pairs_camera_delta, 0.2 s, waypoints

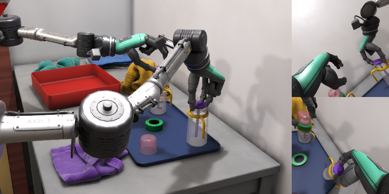R 147 18 1028, -7 93 37, 66 -23 71, 38, tips 16 19 124, 24 72 125, 7 72 125, -10 42 57, -21 41 52. L 37 -104 1117, 73 61 32, -68 70 22, 35, tips 15 -22 124, 23 -72 125, 7 -72 125, -10 -40 66, -22 -39 60. Base. Camera 530, 1 -93 -38

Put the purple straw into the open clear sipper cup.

R: position x=+0 y=+2 z=+1 rotation rx=-0.2 ry=+0.0 rz=+0.1 grip=+3 thumb thumb_x=+0 thumb_y=-1 thumb_z=+0 index index_x=+0 index_y=+3 index_z=+0 middle middle_x=+0 middle_y=+3 middle_z=+0 ring ring_x=+0 ring_y=-1 ring_z=+0 little little_x=+1 little_y=-1 little_z=+0 | L: position x=-25 y=+1 z=+26 rotation rx=-1.1 ry=-4.0 rz=+7.5 grip=+9 thumb thumb_x=+0 thumb_y=+4 thumb_z=+0 index index_x=+0 index_y=-4 index_z=+0 middle middle_x=+0 middle_y=-4 middle_z=+0 ring ring_x=+0 ring_y=+0 ring_z=-1 little little_x=+0 little_y=+0 little_z=+0 | base forward=+0 left=+0 turn_left=+0.0
